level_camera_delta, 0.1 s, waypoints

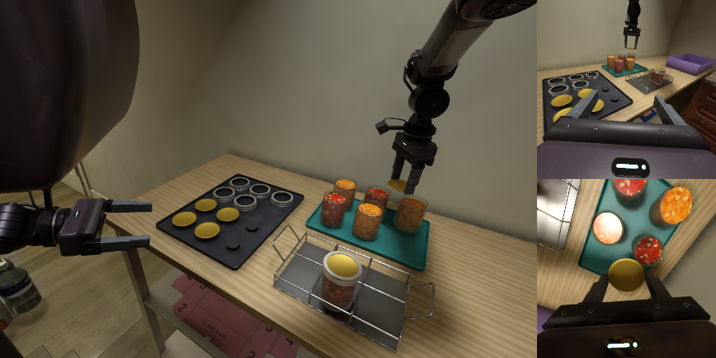R 362 321 588, 0 100 0, -1 0 100, 66. L -234 321 398, 93 18 33, 34 0 -94, 100. Base. Camera 476, 1 48 88, 100 -3 0

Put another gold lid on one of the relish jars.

R545531502500499500498 L500500500500501500500 B500500500
